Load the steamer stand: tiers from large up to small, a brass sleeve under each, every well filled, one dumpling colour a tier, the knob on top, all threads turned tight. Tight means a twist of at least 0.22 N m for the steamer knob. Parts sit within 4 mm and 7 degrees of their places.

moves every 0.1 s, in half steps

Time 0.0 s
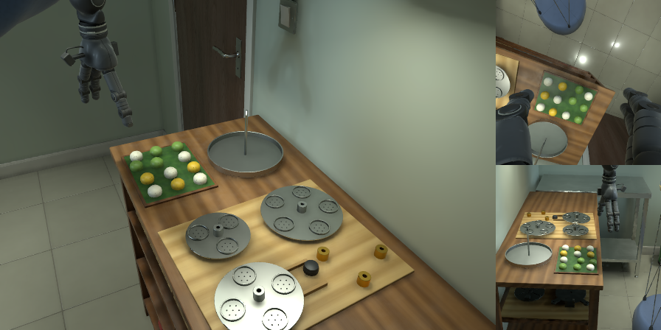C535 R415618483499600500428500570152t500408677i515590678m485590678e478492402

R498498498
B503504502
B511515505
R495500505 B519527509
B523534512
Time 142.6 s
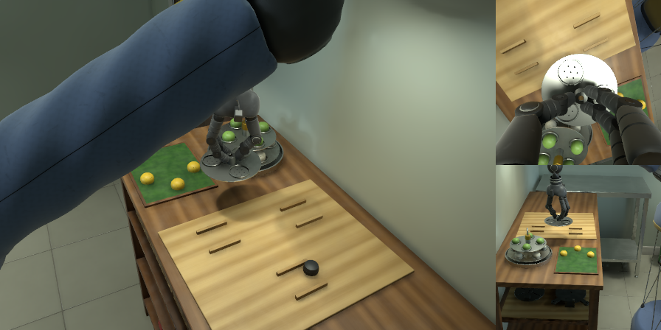C535 R496636467495600499400495495010t500484676i515519678m485514677e510522358

R512450591e463488578
R515452593e460490582
R515458595e456496585
R513464597502500500500e453502590
R513470597e448508595
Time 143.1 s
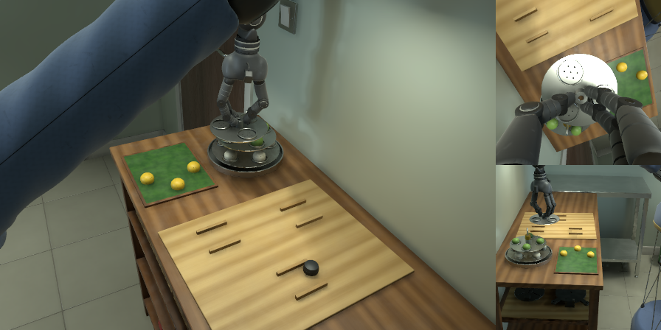C535 R500626493494600499400494495010t500484676i515519678m485514677e497519381

R514478599e445518601
R514488599e442528606
R512494589e441532600
R509498574e446536587
R506504548e466532559
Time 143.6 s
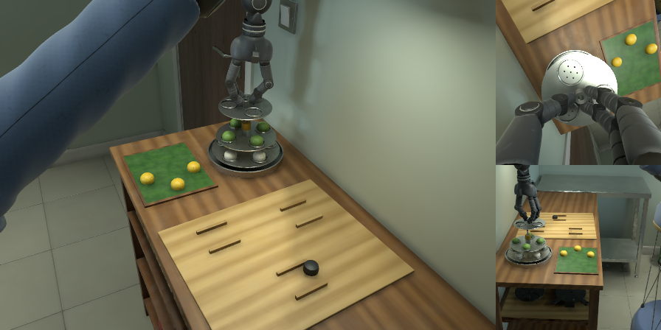C535 R504624517494600499400494495010t500484676i515519678m485514677e481524407

R502508524e486524533
R501506506e497518517
Ri500482493m500489496e498512511
hold
hold
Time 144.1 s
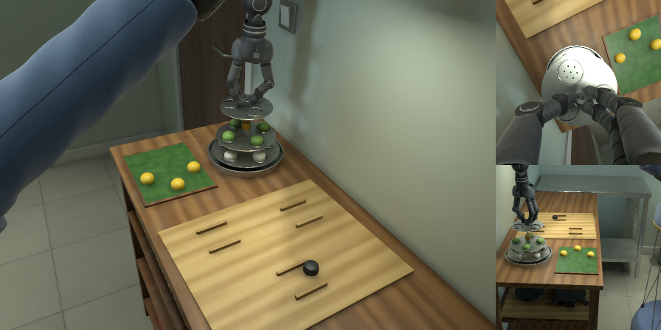C535 R504626519494600500400494495010t500484676i515519678m485514677e479527410

R496498499
hold
hold
hold
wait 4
R498498498498500500500
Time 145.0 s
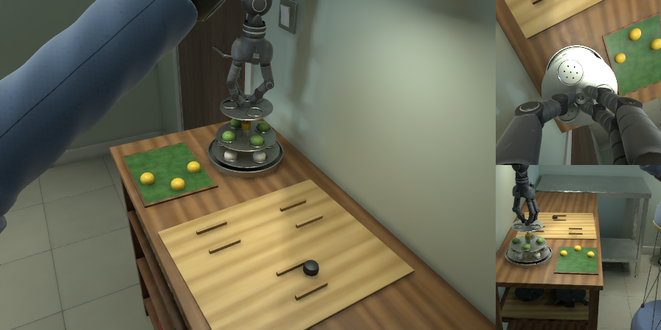C535 R504626519495600500400495495010t500484676i515519678m485514677e479527410

R498502502494500501500
R497504507494500501500
R495506505i500481492m500490496
R498506498
R497506496
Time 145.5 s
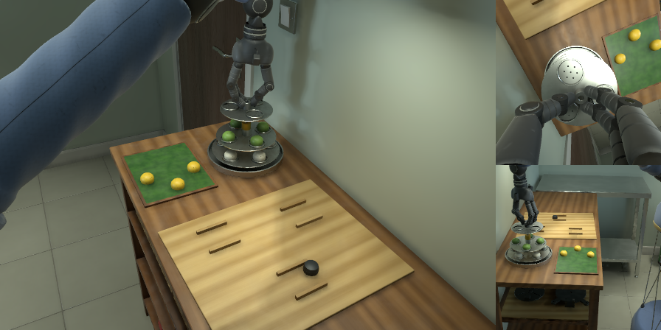C535 R504628520494600497400494495010t500484676i515519678m485514677e476529414

R497506496
R496508499
R496508501
R496508499
R498508498
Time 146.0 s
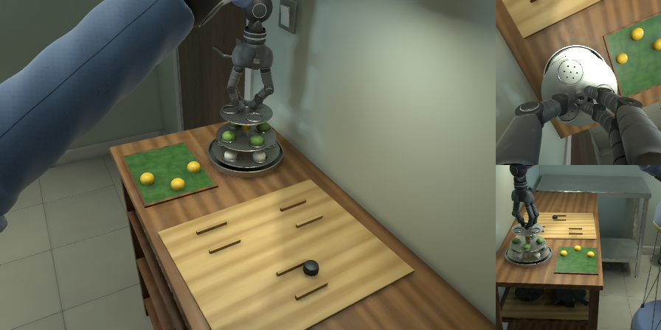C535 R504631519494600497400494495010t500484676i515519678m485514677e478530414

R498506498
R496506499
R496506499
R496496499
hold
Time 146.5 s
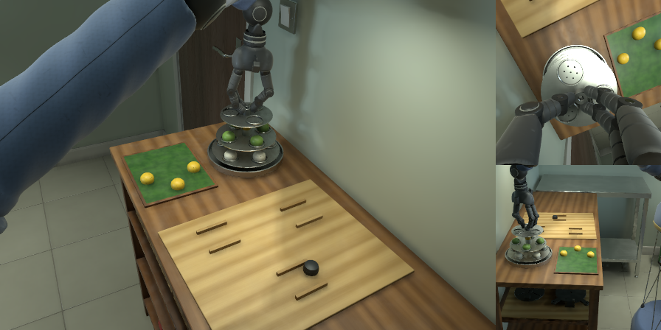C535 R504632519494600497400494495010t500484676i515519678m485514677e478531414

hold
hold
hold
hold
R496510499m500491497
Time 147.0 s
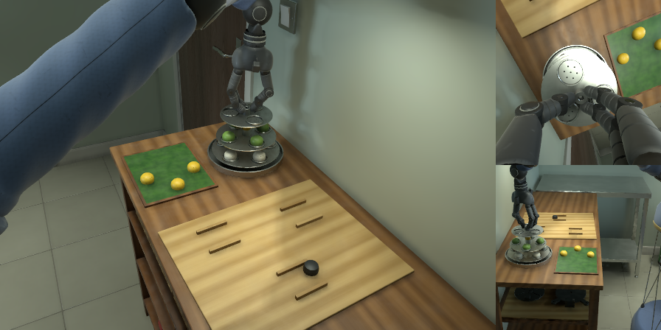C535 R504633519494600497400494495010t500484676i515519678m485514677e478531414

R496524499
R498530498
R498522498
R496508499
hold
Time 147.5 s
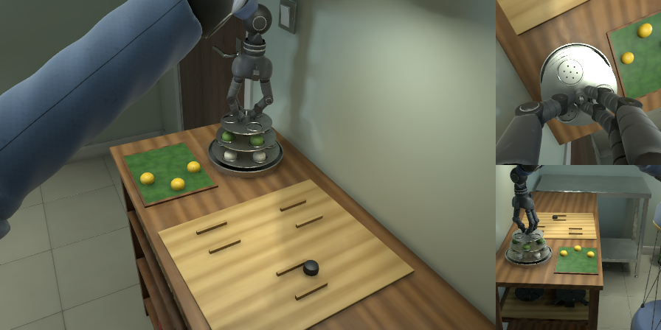C535 R504638520494600497400494495010t500484676i515519678m485514677e480534414

hold
hold
R498498498t500514494i500485494m500494498
R498498498500498500500t500505498i500495498m500498499
Rt500499500i500501500m500501500
R496494499500502500500t500498500i500502500m500502500
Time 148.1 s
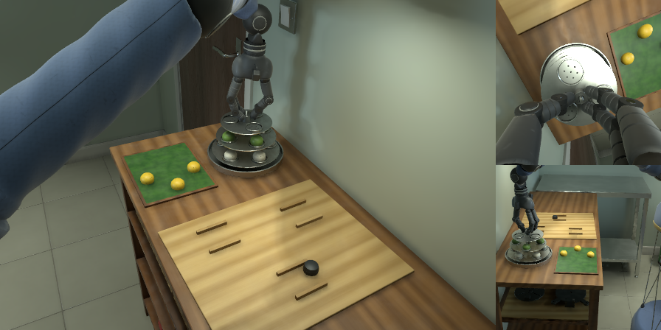C535 R504638519494600497400493494013t500483676i515520678m485515677e480534414

R496480499t500497500i500503500m500503500
R493464495t500496500i500504500m500504500
R479456483t500487500i500512500m500514500
R464458468t500486500m500515500
R444470449502500498500i500507500
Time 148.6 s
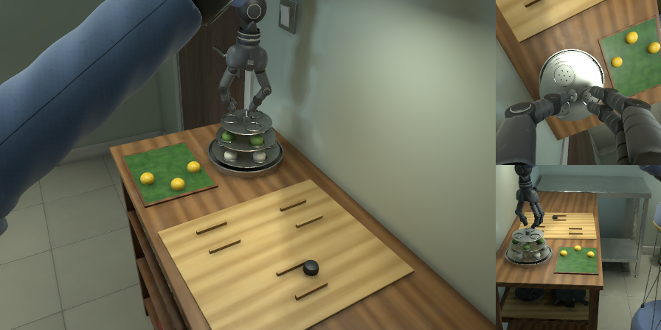C535 R499629515494600497400494495038t500469676i515531678m485529678e481528409

R429486433t500495500e541468432
R423504431500500498500
R423520433500500498500
R426538436
R430548439500500500500e538516463
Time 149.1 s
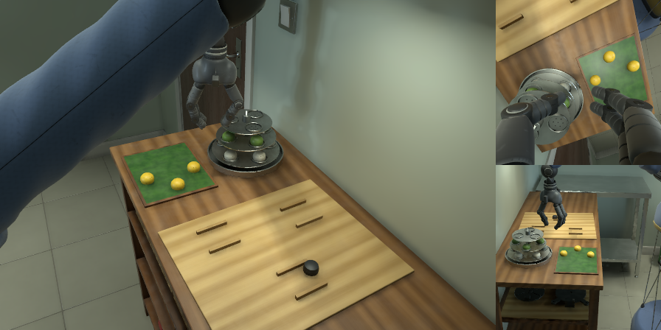C535 R479635496497600499400497495043t500467676i515532678m485532677e493523391

R435558441500498500500e534520472
R437560442500498498500
R438566446
R440568450502500500500
R447564453502500500500
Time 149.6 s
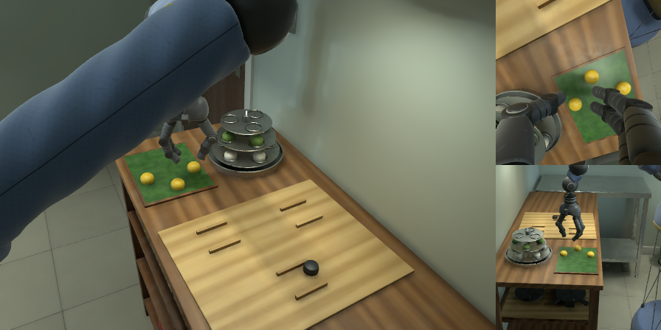C535 R464653481500600500400500494043t500467676i515532678m485532677e502529385

R452554458e516528499
R462540468500500500500
R476524480
R488510490500500500500
R495502497
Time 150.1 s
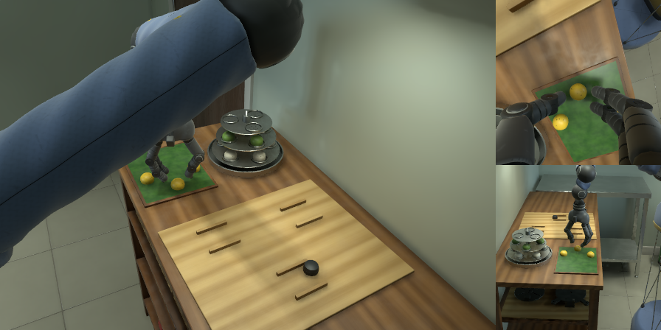C535 R457661474500600500400500494043t500467676i515532678m485532677e504533385

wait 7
R498498500
hold
hold
R498506500t500504500i500496500m500497500
R500516500m500496500
